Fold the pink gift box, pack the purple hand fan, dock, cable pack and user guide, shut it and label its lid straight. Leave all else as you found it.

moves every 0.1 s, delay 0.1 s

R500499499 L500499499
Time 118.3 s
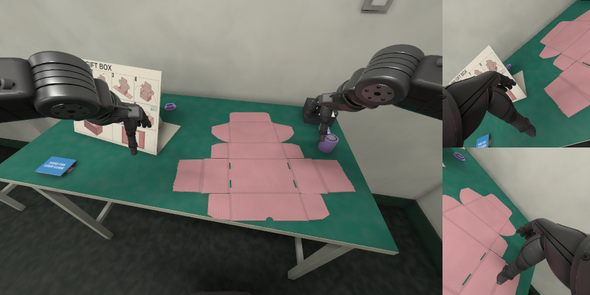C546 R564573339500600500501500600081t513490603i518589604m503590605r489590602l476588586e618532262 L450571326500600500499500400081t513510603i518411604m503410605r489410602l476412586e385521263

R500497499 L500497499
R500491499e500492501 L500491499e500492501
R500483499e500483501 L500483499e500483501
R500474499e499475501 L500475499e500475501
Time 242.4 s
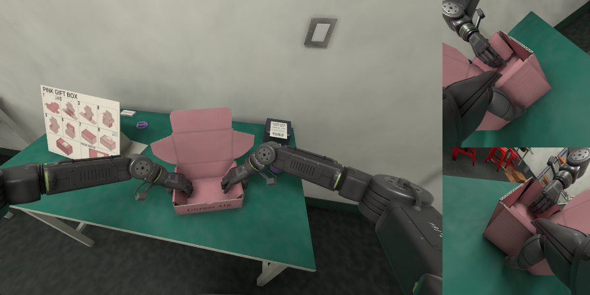C546 R515644333503600502401503489053t513518604i518585606m503583605r489579602l476575591e589585288 L462644327498600502401499489028t513476604i517435606m504435606r489436601l477429593e391566282

R503504499t503527491i499484503m500490500r500496500l500505499 L494503498
Rt504534485i500479502m500487500r500494500 Lt502473487i500529490
R503504499t503525488m500490499r500497500 L493503498
R502505499t503525487i500483498m500490499r500494500l500497501 L493503498498499501500
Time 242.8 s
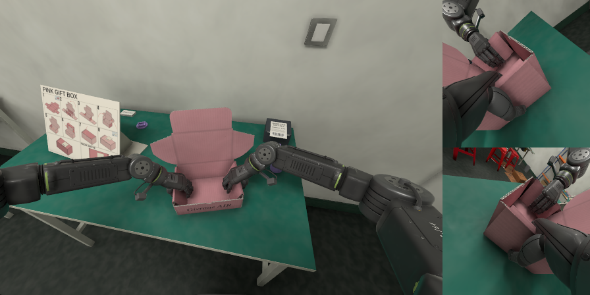C546 R515644333503600502401504488030t514531602i517574608m503574605r489574602l477579590e589584288 L462644327498600502401498489027t513475604i520436606m504435606r489436601l477428593e390566282

R502505499498501500500t503526486i500483497m500490498r500494500l500497501 L494503497497500502500t503471485i497526492m500517495
Rt503526486m500490498 L494503497497500502500
Rt503527485i499483497m500489498r500495500l500498501
Rt503528485i499483498
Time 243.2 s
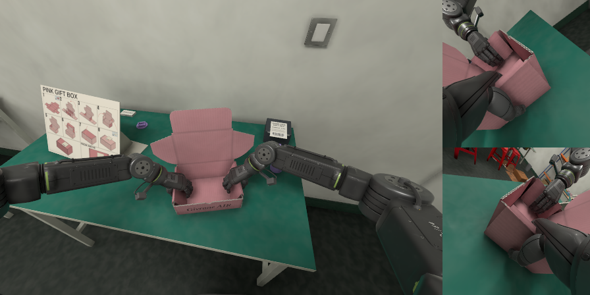C546 R515644333505600503401505488027t514532602i517572606m503572605r489571602l477573592e589584289 L462644327497600502401497489027t513474603i517435606m503435606r489436602l477428593e391566282

Ri499482498m501488499
Rt503528484i500482498m501488498r501495500
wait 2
R502503498t501515493i500491499m500494499r500498500 L494501497t502485494i500514497m500509498r500502500l500499500
R502500498t500501500i499500500m500500501r499500500 L493499497t500499500i500501500m500501500r500501500l500501500
R502498498t500499500i500501500m500501500r500501500l500501500 L493497497t500501500i500499500m500499500r500499500l500499500
R502496499t500498500i500501500m500501500r500501500l500502499 L494495498t500502500r500500499l500498499
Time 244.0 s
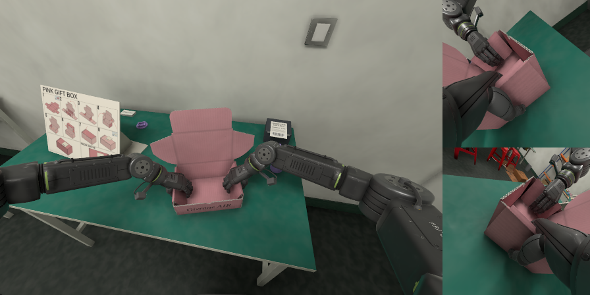C546 R515643332504600502401505488030t514531603i517574606m503574606r489573602l477573592e590584288 L461644326496600501401496489031t513474603i518431606m503431607r489433602l477428593e390565281

R503495499t500498500i500500501m500500499r500501500l500503499 L495494498t500503500i500501500m500501499r500500499
R504495499t500497500i500500501m500500499r500501500l500503499 L496494498t500504500i500501500m500501499r501500500l500497499
R504495499t499485502i500507500m500505500r500506500l500509497 L497495498t500513501i500496499m501496499r501494500l500493498
R504497499t499472503i500509499m500512500r500512499l500512495 Lt500518501i500491499m501491498r501487500l500488495
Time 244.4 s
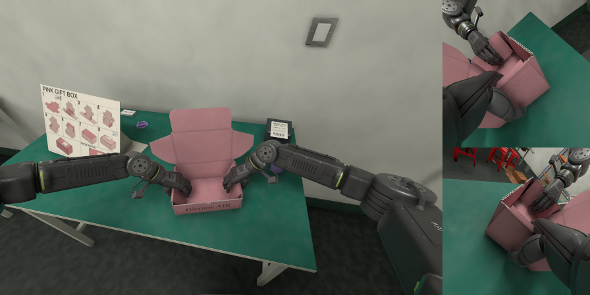C546 R516642332504600501401504489037t514529602i517579606m503579605r489577602l477575592e591583288 L461642326496600500401496489037t513478603i518428606m503428606r489430602l477427592e390565280

R503498500t499469502i500510497m500514499r501516499 L498498499t500522501i500486498m501485498r500484499l500491496
Rt500472499m500512499l499508496 Lt500521500i500485498m500481497r500482499l500491496
R502500499i500502499m500503499r500504500 L499499499t500518499i500488498r500490500
R502500499t500491498i500502499m500498500r500498501 L499500499i500495499m499496500r500497501
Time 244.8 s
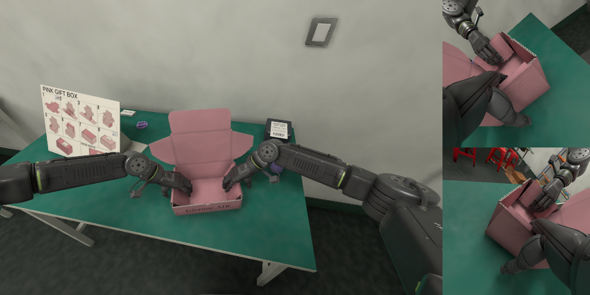C546 R517641332503600501401503489081t513496605i518588605m503594605r490594601l476587587e591583287 L460641326496600500401496489079t513502605i518411604m504410604r490411601l477415587e389564280

L499500499i500498499m500502502r500501501l500498499
Ri500503499m500497501r500498500 Lm500504502
R502501499 L500500499i500502501
R501502499 L500501499
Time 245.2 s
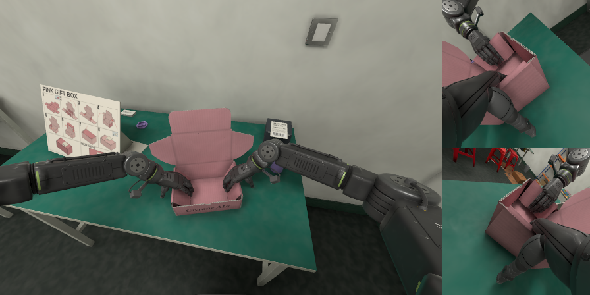C546 R517641332503600501401503489081t513490603i518589604m503590605r490590602l476588586e592583287 L459642326496600500401496489081t513510603i518408603m504408605r490410602l477412586e389565280

R501504499 L500504499m500503500
R500506499i500499500 L501505499i500502501
R500508499500500499500 L502507500
R499510499 L503507500500500501500m500502501
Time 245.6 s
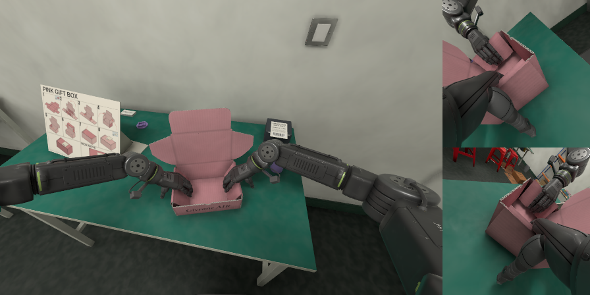C546 R517642333503600501401503489081t513490603i518590604m503590605r490590602l476588586e591584288 L459643326496600500401496488081t513510603i518410604m504410605r490410602l477412586e390565280

R499511499500500498500 L504507500e506499507
R499511499 L504508499499500502500e506499507
R499511499 L503509499499500502500
R499512499499500498500 L503510500m499500500
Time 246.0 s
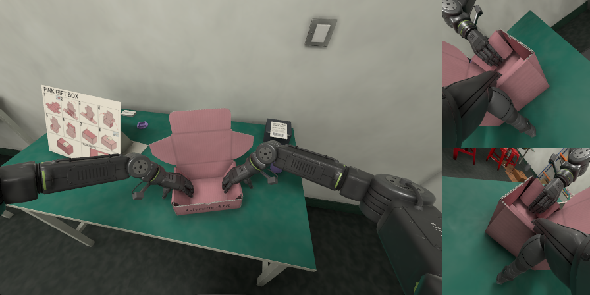C546 R516643333505600502401505489081t513490603i518589604m503590605r490590602l476588586e590584289 L461644327495600501401495488081t513510603i518411604m504411606r490410602l477412586e391565283

R498512499l501500500 L503509500498500502500m500499500
R498512499 L502509500498500502500
R499511499498500498500
hold
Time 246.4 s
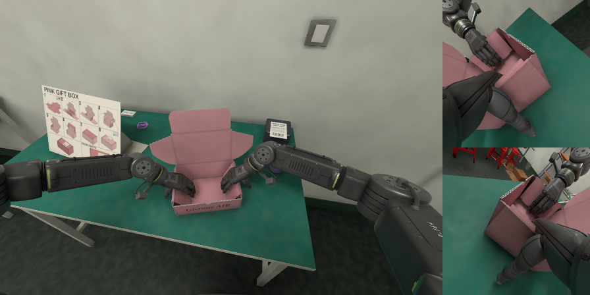C546 R515644334505600503401505489081t513490603i518589604m503590605r490590602l476588586e589585290 L461645328493600502401494488081t513510603i518410604m503411606r490410602l476412586e392565285

hold
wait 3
Li500501500
hold
hold
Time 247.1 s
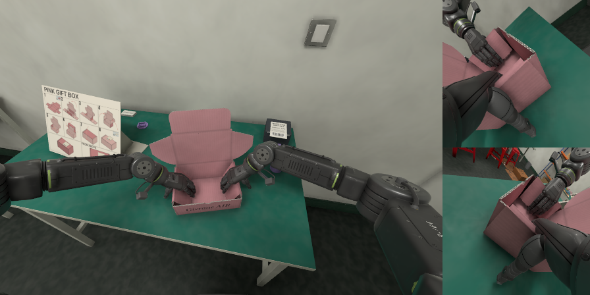C546 R515644334506600503401506490081t513490603i518589604m503590605r490590602l476588586e589585290 L462645328493600502401493488081t513510603i518411604m504411606r490410602l476412586e392565285

hold
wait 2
Rt500502501i500498501r500499500 Li500502501r500501500
R501511499t500509501i500490502m500495500r500494500l500497502 L500509499i500505502m500504500r500505500l500503502
L500510499
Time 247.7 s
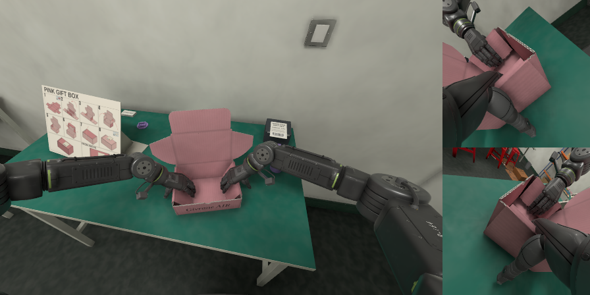C546 R515644334506600503401506490081t513492604i518588604m503589605r490588602l476587586e589585290 L462645328493600502401493488081t513511603i518412604m504411606r490412602l476412586e392565285

Rt500504501i500497501r500495500l501497502 Li500503501r500505500l500503502
R501511499m500495500r500494500l501496502 Li500499500m500504500r500505500l501503502
Rt500499500m500495500r500494500 Lm500504500r500505500l501504502
Rm500501500r500494500l501497502 L499510499r499500500
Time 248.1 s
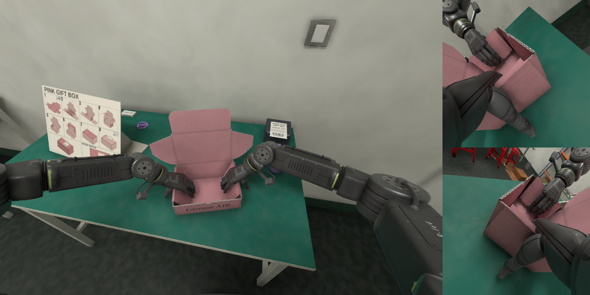C546 R515644334505600503401506490075t513497605i518585605m503584605r490582602l476582589e589585290 L462645328493600502401494489081t513511603i518413605m504417606r490417602l476417588e392565285

Rt500501499m500502500r500500501l501497501 Lm500504500r500499500l500503501
Rt500503500m500502500l501496502 Lm500504500l500504502
Rt500504500r500501500l500495502 Lt500493502i500503501m500501500r500501500l501500500
Rt500505500l500495501 Lt500477504i499511503m500505500r500503501l501499500
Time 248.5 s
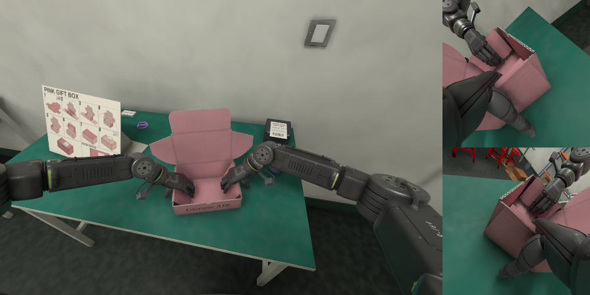C546 R514644334505600503401506490073t513499605i518585605m503585605r490583602l477577591e589585290 L462645328493600502401494489081t513510603i518414605m504419606r490416602l476421590e392565285

Rr500501500 Lt501461502i499519503m500509499r500506501
Rt500504500l500501500 Lt502459499i499521503m500511500r500506501
Rt500504500 Lt502467496i500519501m500512499
Rt500504500 Lt502479495i500517498m500510499r500504500l501503501
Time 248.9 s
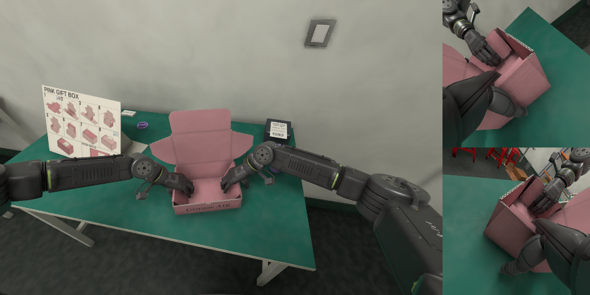C546 R515644334506600503401506490068t513504605i518585605m503585605r490584602l476577591e589585290 L462645328494600503401494490036t513475606i517427608m504427606r490422603l476420590e392565284

Rt500504500 Lt501485496
Rt500504500l501500500 Lr500503500
Rt500504500 Lm500505499r500504499
Rt500504500
Lr500504499
